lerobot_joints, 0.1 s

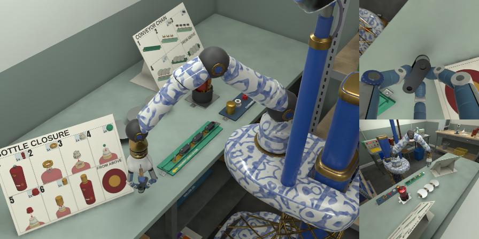R joints -50 44 2 93 -2 44 38, 377 397 71, 0 0 -100, 96 27 0, 20, tips 0 -20 146, 13 9 145, -14 10 145. Torso joints 535. Base. Camera -360 1182 1253, 45 -62 -64, -81 -59 0
{"j1.pos": -49.7, "j2.pos": 44.0, "j3.pos": 2.4, "j4.pos": 92.6, "j5.pos": -2.4, "j6.pos": 43.7, "j7.pos": 37.7, "grip.pos": 14, "thumb_x.pos": 0.0, "thumb_y.pos": -20.1, "thumb_z.pos": 146.0, "index_x.pos": 12.9, "index_y.pos": 9.3, "index_z.pos": 144.8, "middle_x.pos": -14.3, "middle_y.pos": 10.4, "middle_z.pos": 145.4, "t1.pos": 534.6, "forward.pos": 0.0, "left.pos": 0.0, "turn_left.pos": 0.0}

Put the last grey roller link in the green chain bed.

{"j1.pos": -45.6, "j2.pos": 38.7, "j3.pos": 1.4, "j4.pos": 102.0, "j5.pos": -1.1, "j6.pos": 40.1, "j7.pos": 37.1, "grip.pos": 3, "thumb_x.pos": 0.0, "thumb_y.pos": -14.5, "thumb_z.pos": 144.1, "index_x.pos": 11.1, "index_y.pos": 5.7, "index_z.pos": 143.2, "middle_x.pos": -9.6, "middle_y.pos": 4.6, "middle_z.pos": 142.4, "t1.pos": 534.7, "forward.pos": 0.0, "left.pos": 0.0, "turn_left.pos": 0.0}
